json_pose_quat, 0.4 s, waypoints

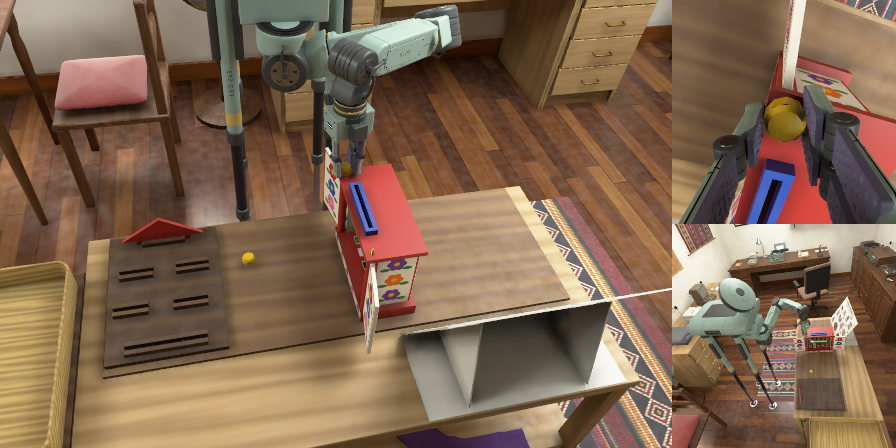R 555 93 980, 0 0 -100, -34 94 0, 26. Base. Camera 1439 -100 1782, -66 14 -74, 15 99 5
{"arm": {"position": [0.555, 0.093, 0.980], "rotation": [0.002, -0.175, 0.985, 0.001], "gripper": 0.026}, "base": [0.000, 0.000, 0.000]}

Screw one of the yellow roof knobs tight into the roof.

{"arm": {"rotation": [0.001, 0.202, 0.979, 0.001], "gripper": 0.036}}
